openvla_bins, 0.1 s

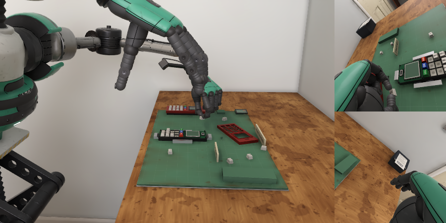R -12 -43 490, 0 95 31, 100 2 -6, 96, tips 15 -12 123, 21 106 124, 4 106 125, -13 107 122, -28 104 102. L 110 22 977, 6 98 17, -36 -14 92, 2, tips 17 -34 106, 19 -58 108, 7 -44 66, -10 -41 60, -22 -40 54. Base. Camera 365, 0 -95 -31

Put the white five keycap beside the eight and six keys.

128 128 128 128 128 128 255 128 128 128 128 128 128 128 128 128 128 128 128 128 128 128 114 131 120 126 143 132 0 128 128 128 128 128 128 128 128 128 128 128 128 128 128 128 128 128 128
